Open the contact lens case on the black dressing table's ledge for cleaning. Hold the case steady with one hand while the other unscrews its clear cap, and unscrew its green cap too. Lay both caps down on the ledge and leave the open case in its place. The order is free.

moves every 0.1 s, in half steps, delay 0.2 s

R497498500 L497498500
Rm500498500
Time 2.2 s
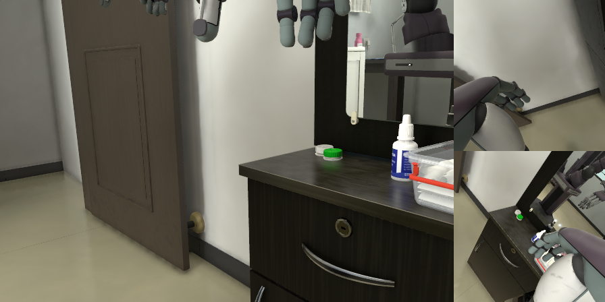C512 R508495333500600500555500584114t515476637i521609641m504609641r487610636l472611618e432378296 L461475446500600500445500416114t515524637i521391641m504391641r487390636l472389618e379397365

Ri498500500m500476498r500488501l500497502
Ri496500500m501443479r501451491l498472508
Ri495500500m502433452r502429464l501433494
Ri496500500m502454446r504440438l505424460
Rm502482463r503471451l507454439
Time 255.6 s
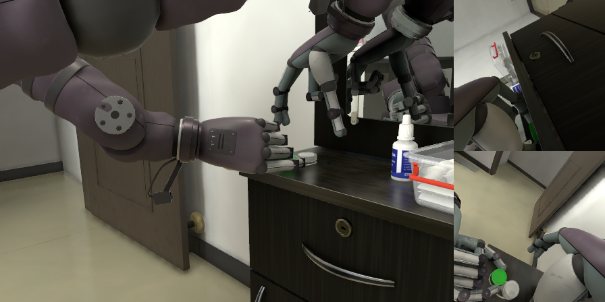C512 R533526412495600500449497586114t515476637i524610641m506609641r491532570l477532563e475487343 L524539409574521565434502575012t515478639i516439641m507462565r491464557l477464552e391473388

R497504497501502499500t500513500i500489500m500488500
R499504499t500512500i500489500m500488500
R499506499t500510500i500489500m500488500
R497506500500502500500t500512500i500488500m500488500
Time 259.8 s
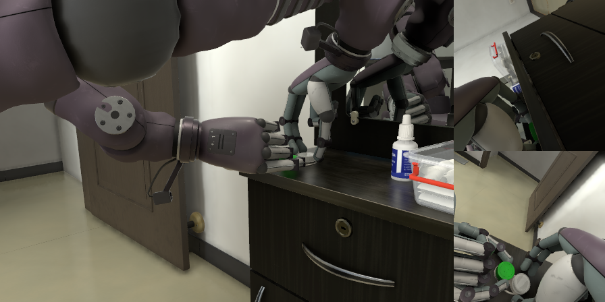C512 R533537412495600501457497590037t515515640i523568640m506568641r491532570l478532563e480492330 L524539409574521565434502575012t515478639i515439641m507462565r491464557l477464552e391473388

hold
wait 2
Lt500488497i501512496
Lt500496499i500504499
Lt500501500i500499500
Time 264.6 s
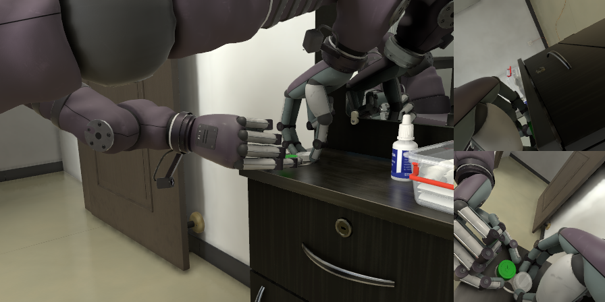C512 R532538413497600497449501586021t516525639i524561640m506560640r491536558l478535552e479492336 L523539409592520533466502594017t515482639i515434641m507465580r491468570l478469562e380485417

L497498497500494500500
L497496494501488501500
L497496492501484501500
L497496492501482501500
hold
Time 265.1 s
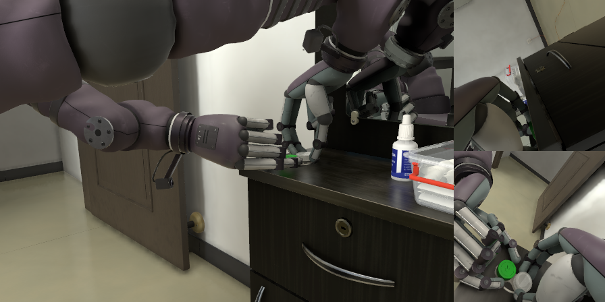C512 R532538413497600497449501586021t516525639i524561640m506560640r491536558l478535552e479492336 L523539409590520537461501592017t515482639i515434641m507465580r491468570l478469562e382481414

hold
hold
hold
hold
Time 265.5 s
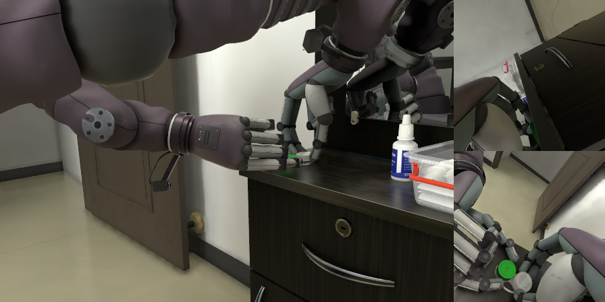C512 R532538413497600497449501586021t516525639i524561640m506560640r491536558l478535552e479492336 L523539409588521542456501590017t515482639i515434641m507465580r491468570l478469562e383478409

Lt500495500i500506499
hold
Li500506500
Lt500495499i501506498
Lt502479495i503521492m500500497r500500497l500499498
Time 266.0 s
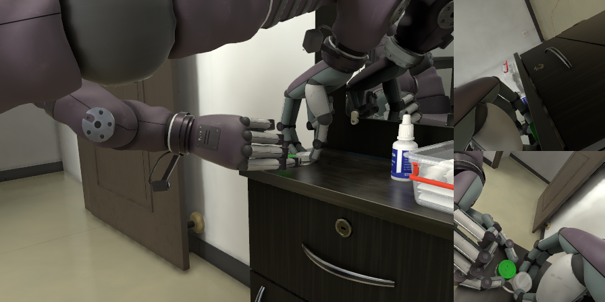C512 R532538413497600497449501586021t516525639i524561640m506560640r491536558l478535552e479492336 L523539409588521543456501590013t515479640i515437641m507465580r491468570l478469562e383478409

Lt503465488i505534482m500500496r500500496l500500497
Lt504461485i505537480m500500496l500499497
Lt503461485i505538480m500500496r500499496l500499497
Lm500500496l500499497
Lm500500496r500499497l500499497
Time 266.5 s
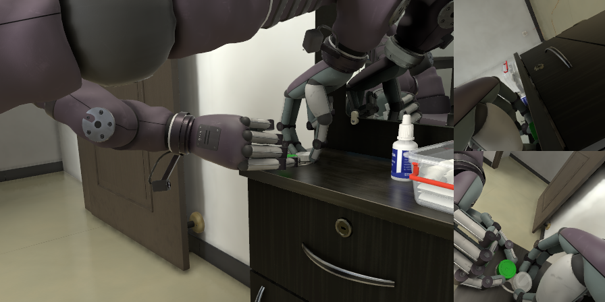C512 R532538413497600497449501586021t516525639i524561640m506560640r491536558l478535552e479492336 L523539409588521543456501590009t516476639i515439640m507465576r491468566l478468559e383478409

Li505539479m500500496r500499497l500499497
hold
Lm500500496r500499497l500499497
Rt502533488i497483493m500484494
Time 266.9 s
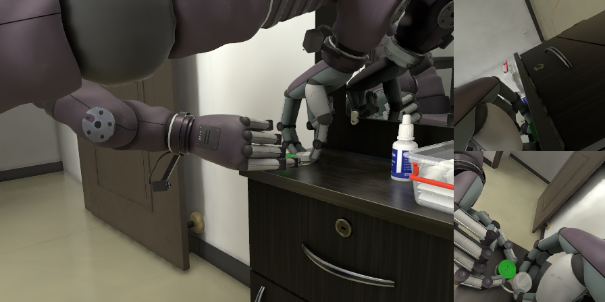C512 R532538413497600497449501586021t516524639i524561640m506560640r491536558l478535552e479492336 L523539409588521543456501590009t516476639i516439640m507465571r491466562l478466555e383478409

Lm500499497r500499497l500499498
hold
hold
Lm500498499r500499499
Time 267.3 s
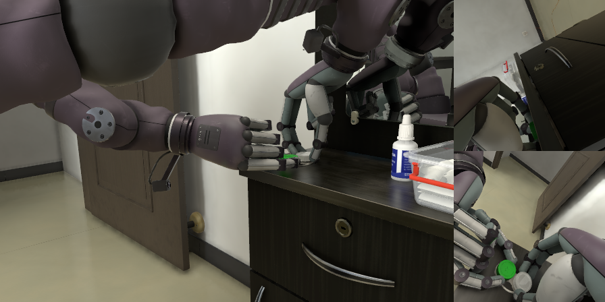C512 R532538413497600497449501586021t516524639i524561640m507560641r491536558l478535552e479492336 L523539409588521543456501590009t516476639i516439640m507465567r491465559l478465553e383478409

hold
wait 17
R499498499500502500500 L497498500501498499500
R497498497500506500500 L497496500503496500500
R497498497500508500500 L497496500501494501500
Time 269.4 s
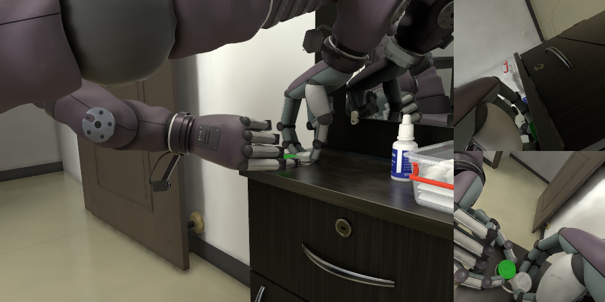C512 R532538413497600497449501586021t516524639i524561640m507560641r491536558l478535552e479492336 L523539409588521543456501590010t516476639i516439640m507463566r491464557l478465553e383478409

R497498497500508500500 L497496500501494501500
R499496499500508500500 L499498501500492500500
R499496499500508500500t504533488m499483492 L499498501
R498496496 Lt504462485i504539480l499499499
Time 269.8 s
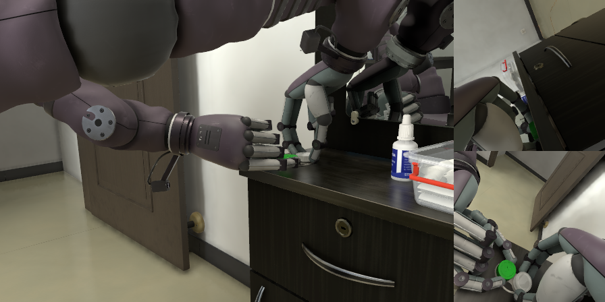C512 R532538413497600498453501588021t515525639i524561640m507560641r491536558l478535552e479492334 L523539409587521545454501589010t516476639i516439640m507463566r491464557l478465553e384477407

hold
hold
hold
R499498499501504499500 L499498501500496500500
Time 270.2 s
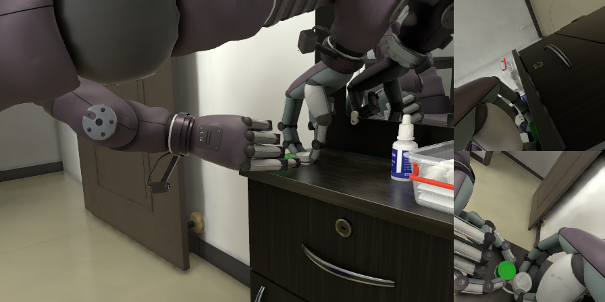C512 R532538413497600498455500589021t515525639i524561640m507560641r491536558l478535552e480492332 L523539409586520547452501588010t516476639i516439640m507463566r491464557l477464552e385476405

R500498497501506499500 L499498501500494500500
R498498496500508500500 L497498500500492500500
R498496496500508500500 L497496500503492500500
R498496496500508500500 L499496501501492501500
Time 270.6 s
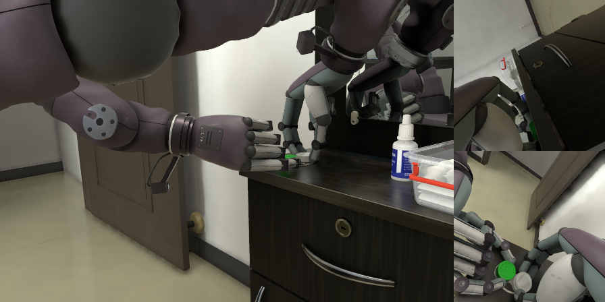C512 R532538413497600499457500590021t515525639i524561640m507560641r491536558l478535552e480492330 L523539409585521548451501587010t516476639i516439640m507463566r491464557l477464552e385475404

R498498496500508500500 L497498503500492500500
R500498497 L497498503500494500500
R500498497500504500500
Rt507532488m499481491
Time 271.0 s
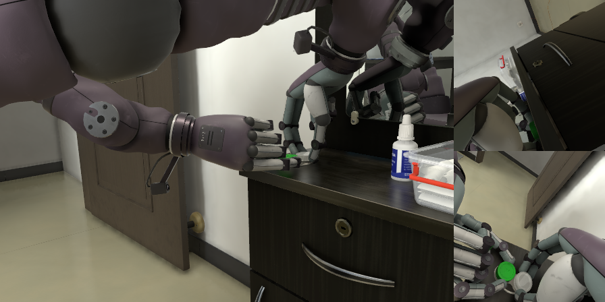C512 R532538413496600499460500592021t514525639i524561640m507561641r491536558l478535552e481491328 L523539409584521551448501585010t516476639i516439640m507463566r491464557l477464552e386474402

hold
hold
R498498496500504500500 L497498503500496500500
R498498496500506500500 L497500503500494500500
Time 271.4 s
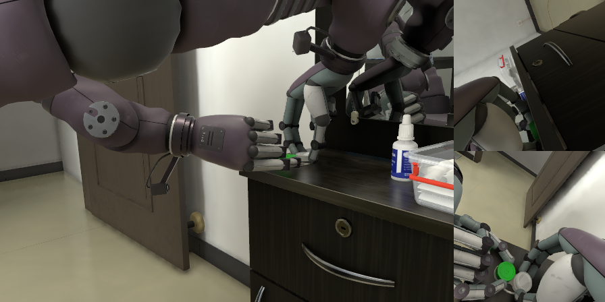C512 R532538413496600499461499592021t515525639i524561640m507561641r491536558l478535552e481491327 L523539409583520551448501585011t516476639i516439640m507463566r491464557l477464552e386474401

R500498494500508500500 L499498504500492500500
R500496494500510500500 L499498504500492500500
R500496494500510500500 L500498503500492500500
R500496494500510500500 L499500504500492500500
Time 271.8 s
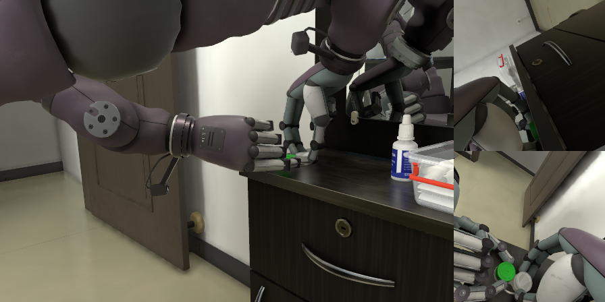C512 R532538413496600500464499593021t514525639i524561640m507561641r491536558l478535552e481491325 L523539409582521553446501584011t516476639i516439640m507463566r491464557l477464552e387474400

Rt508532488
L497500506
hold
hold
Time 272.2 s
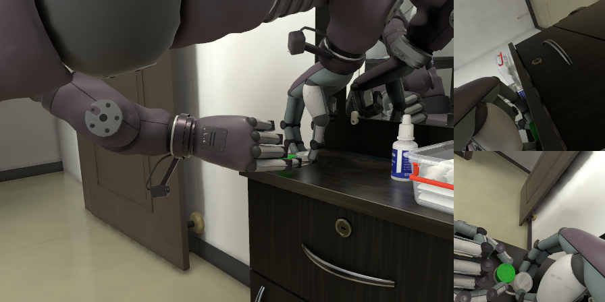C512 R532538413496600500467498595021t514525639i524561640m507562641r491536558l478535552e481490323 L523539409581521555444501583011t516476639i516439640m507463566r491464557l477464552e387473398

R500498494500504500500t510532488m498480490 L497498506501494501500
R500498494500506500500 L497498506501492501500t505461484i504538481
hold
R501498496501508499500 L497498503501492499500
R501498499501508499500 L497500497501492499500
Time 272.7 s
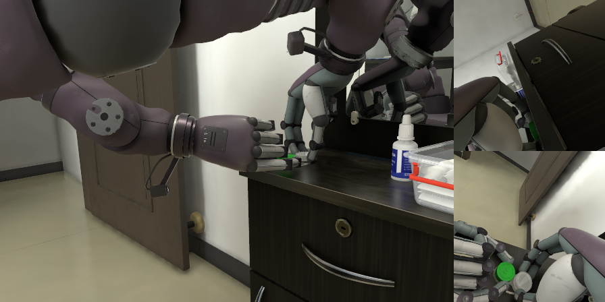C512 R532538412495600500469498595021t517525639i524561640m506560640r491536558l478535552e481490323 L523539410580521556442500582010t516475639i516439640m507463566r491464557l477464552e388473397

R500498497501508499500e504506487
L497498497501494501500
hold
R501498499
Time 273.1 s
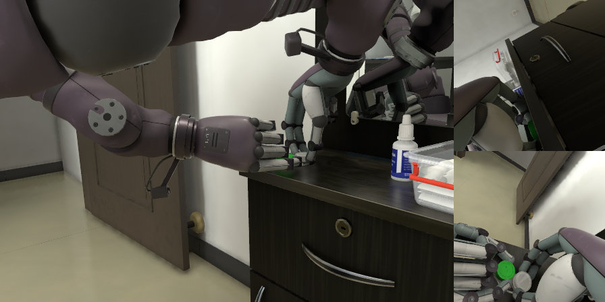C512 R532538412496600501472498596021t517525639i524561640m506560640r491536558l478535552e482490320 L523539410579520559440500580009t516475639i516439640m507463566r491464557l477464552e389473394

Rt505533488m499483492
L496500496
hold
L497498500500500500500
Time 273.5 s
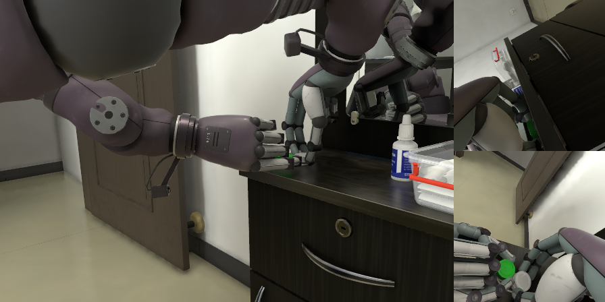C512 R532538412496600501472498596021t518525639i524561640m506559640r491536558l478535552e482490320 L523539410578520560439499580008t516474639i516440640m507463566r491464557l477464552e389472394

hold
Rt503533488i496482493
hold
Lt504467487i504534483
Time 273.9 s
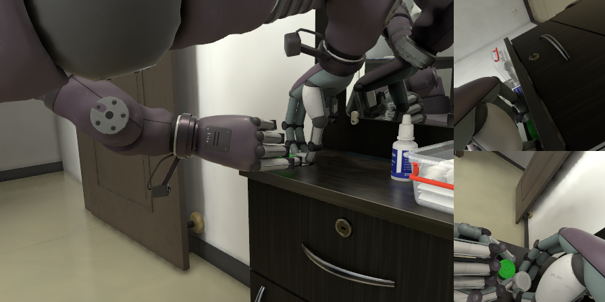C512 R532538412496600501472498596021t518525639i524561640m506559640r491536558l478535552e482491320 L523539410578520559440499580008t516474639i516440640m507463566r491464557l477464552e389473394

R500496500499498499500 L496498496500502500500t502485496i502516494
R501496501499492499500 L494500495499506499500t500501500i500499500
R500498503499484499500 L491500495497512500500t500502500i500497500
R499498507499478499500 L491500495497516500500t500503500i500496500
R497498506497474497500t501533488m500485493 L494498495500520500500t500507500i500495500m500501505r500502504l501502503
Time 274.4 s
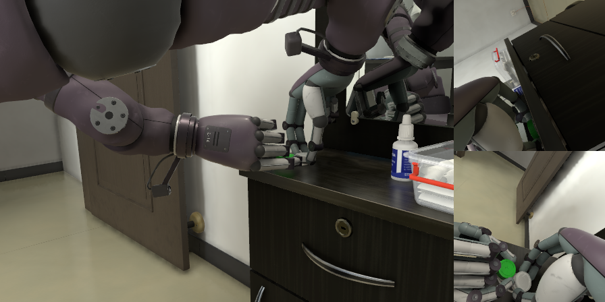C512 R532538412496600500470498595021t519525639i523562640m506559640r491536558l478535552e481491322 L523539410579520558441500581011t516476639i516438640m507463566r491464557l477464552e388473396

R496496507496472499500 L496498496499522499500t499506500i499495500m500502508r500503507l501503506
R496496507496474499500 L497498497499520499500t499505500i499499500m500503509r500504508l501503508
R496498504497478500500t499533488i498482493 L497498500499518499500t499500500i499502500m500501508r500501507l500502507
R494498503499484499500 Lm500500506r500501505l500501505
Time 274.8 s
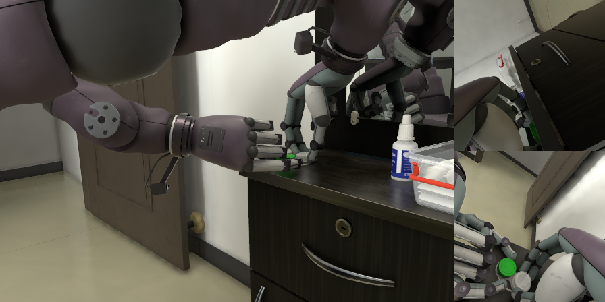C512 R532538412497600499459500591021t520524639i523562640m506558640r491536558l478535552e481492328 L523539409584520550449500586020t516483639i516432640m507464570r491466561l477466554e386474402

L497496500t500498500r500500504
L497496497500504500500m500500502
hold
Rt499533488
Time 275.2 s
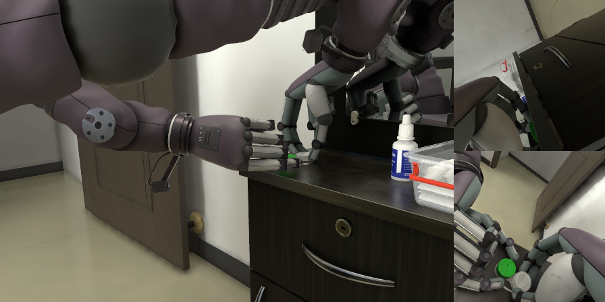C512 R532538413497600497449501586021t519524639i524561640m506559640r491536558l478535552e479492336 L523539409588520544455501589018t515483639i515434640m507465579r491468569l478468562e384477408

hold
Rt499522494i498488496m500490496
Rt501505499i499497499m500497499
Rt502498500i500502500m500501500
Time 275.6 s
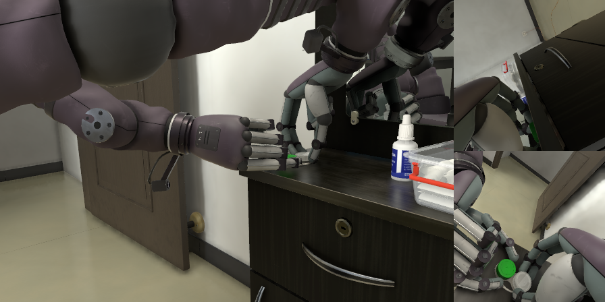C512 R532538413497600497449501586021t517525639i524561640m506559640r491536558l478535552e479492336 L523539409588521543456501590018t515483639i515434640m507465579r491468570l478468562e383477409

Rt502497500i500504500m500503500
Rt500494500i500505500m500505500r500499501l500499501
Rt498495500i500505500m500505500r500498506l500498505
Rt497497500i500502500m500503500l500499507
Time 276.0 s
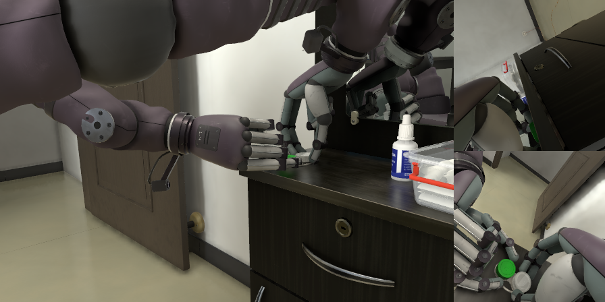C512 R532538413497600497449501586027t519521640i524564640m506562641r491536558l478535552e479492336 L523539409588521543456501590018t515483639i515434640m507465579r491468570l478468562e383477409

Rt497500500i500499500r500498507l500499507
Rr500498506l500499506
Rt499501500r500498506l500498504
hold
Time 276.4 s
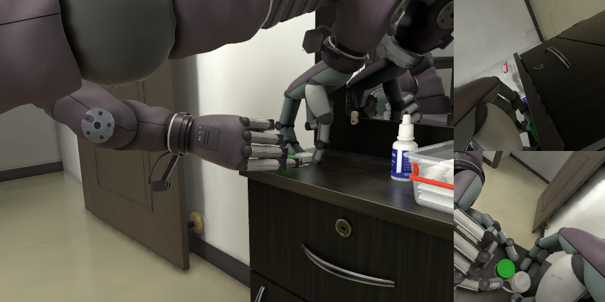C512 R532538413497600497449501586034t516517640i524567640m506566641r491534565l478533559e479492336 L523539409588521543456501590018t515483639i515434640m507465579r491468570l478468562e383477409

hold
R496496499503498500500
R496496499504498498500
R494496497504498498500t500505500i500496500m500495500
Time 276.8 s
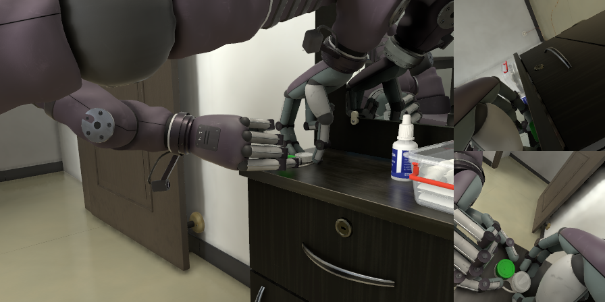C512 R532538413497600497449501586033t515518640i524566640m506566641r491532570l478531562e479492336 L523539409588521543456501590018t515483639i515434640m507465579r491468570l478468562e383477409

hold
R496498499t500505500i500496500m500495500
Rt500499500i499500500m500495500
Rt500502499i499499500m500499499
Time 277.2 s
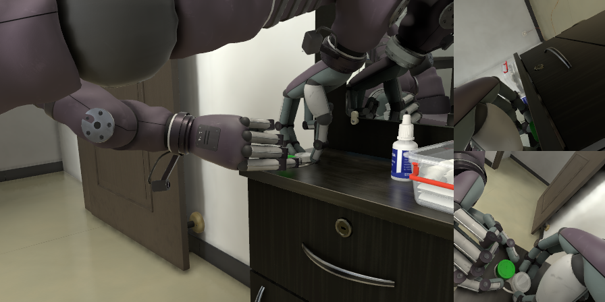C512 R532538413498600499448500586026t515522640i524563640m506561641r491532570l478531562e479492334 L523539409588521543456501590018t515483639i515434640m507465579r491468570l478468562e383477409

Rt501517496i498492498m500493497r500501498l500501498
Rt502529491i498487495m499489494r500500496l500500497
Rt502526493r500500496l500501497
Ri498486495m499487494r500500496l500501497
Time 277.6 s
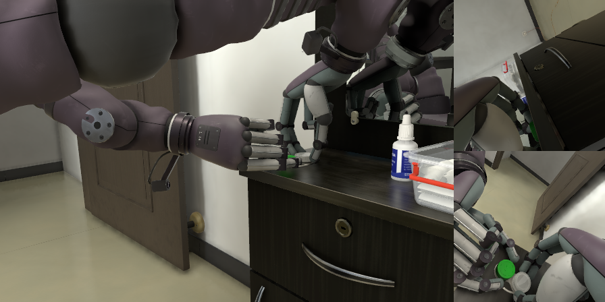C512 R532538413498600499448500586023t515523639i523562640m506560640r491533569l478532561e479492334 L523539409588521543456501590018t515483639i515434640m507465579r491468570l478468562e383477409

Rm500488495r500501496l500501497
Rt502525493l500501497
Rm500489496r500501497l500501497
Rr500501497l500501497
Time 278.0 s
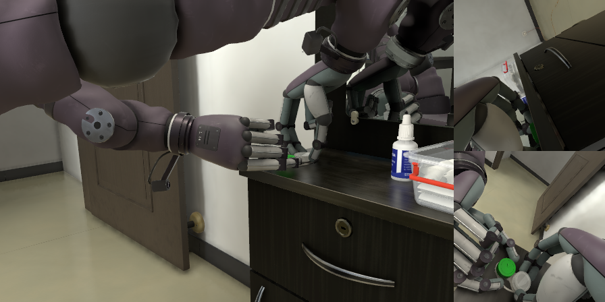C512 R532538413498600499448500585021t515524639i524562640m506559640r491533563l478533557e479492334 L523539409588521543456501590018t515483639i515434640m507465579r491468570l478468562e383477409

hold
Rm500489495r500501497l500501497
hold
hold
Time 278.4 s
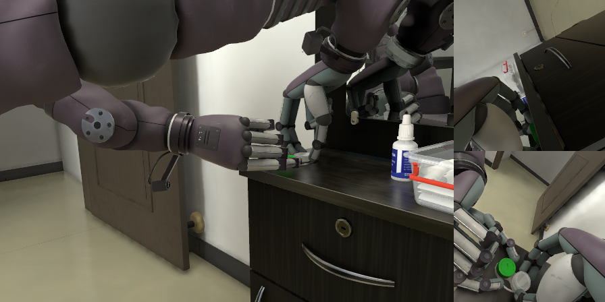C512 R532538413498600499448500586021t515525639i524562640m505559640r491534560l478534554e479492334 L523539409588521543456501590018t515483639i515434640m507465579r491468570l478468562e383477409

Rr500502499l499501500
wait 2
L497498500
L494496500500502500500
L493496502500504500500
L490496502500506500500
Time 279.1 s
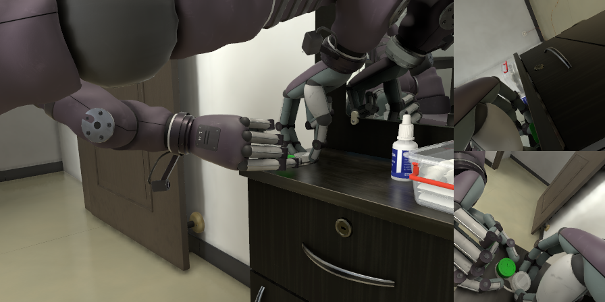C512 R532538413498600499448500585021t515525639i524562640m506559640r491537558l477536552e479492334 L523539409588521543456501590018t515483639i515434640m507465579r491468570l478468562e383477409

hold
hold
hold
Lt500496500i500505500
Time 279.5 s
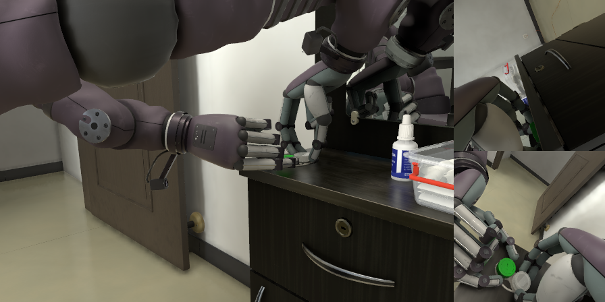C512 R532538413498600499448500586021t515525639i524562640m506559640r491537558l477536552e479492334 L522539409589521540459501591018t515483639i515434640m507465579r491468570l478468562e382478411

hold
Lt500496500i500505500
Lt500501500i500501500
Lt502480495i503521492m500500498r500500498l500500499
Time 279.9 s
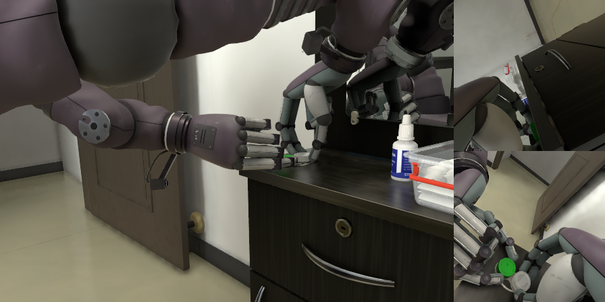C512 R532538413498600499448500586021t515525639i524562640m506559640r491537558l477536552e479492334 L522539409589521540459501591012t515479639i515439640m507465579r491468570l478468562e382478411

Lt504459485i506539479m500500496r500500496l500500497
Lt506446474i508549466m500500496
Lm500500496r500500496l500499497
Lt506448474i509551465m500500496r500499496l500499497
Rt504528491i497484494m500487494 Lt505454477i509556463m500500496l500499497
Rt505532489i497483493m500486493 Lt504459479i510560461m500500496r500499497l500499497
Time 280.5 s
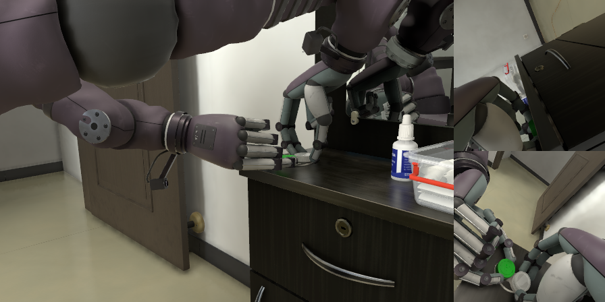C512 R532538413498600499448500586021t514524639i524562640m506559640r491537558l477536552e479492334 L522539409589521540458501591006t516470637i515434640m507465574r491468565l478467559e382478411

Rt506535487i497481492m500484492 Lt504460480m500500496r500499497l500499497
hold
Rt507535487 Lm500499497r500499497l500499497
hold
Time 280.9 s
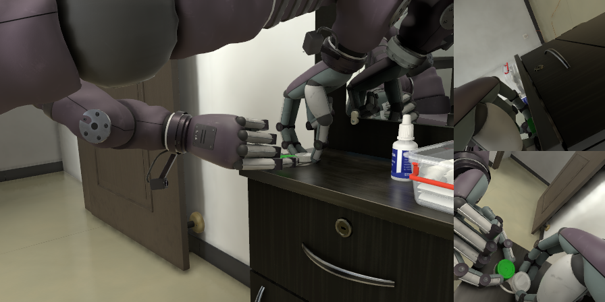C512 R532538413498600499448500585020t513524639i524561640m507558640r491537558l477536552e479492334 L522539410589521541458501591005t516468637i514431639m507465569r491466561l478466555e382478411

hold
Lt503460480m500498498r500498499l499499499
hold
hold
hold
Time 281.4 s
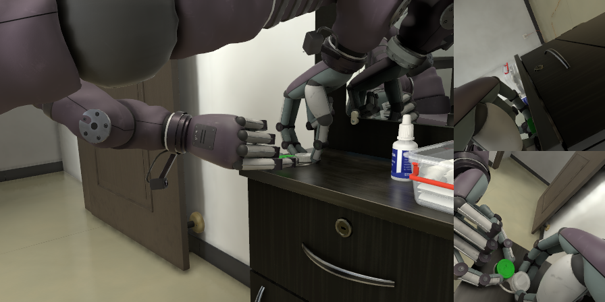C512 R532538413498600499448500585020t514524639i524561640m507558640r491537558l477536552e479492334 L522539410589521541458500591006t516468637i514431639m507463566r491464558l477465552e382478411

Rt507536486m498485493
hold
hold
hold
R496496502500502500500 L500496494501500499500
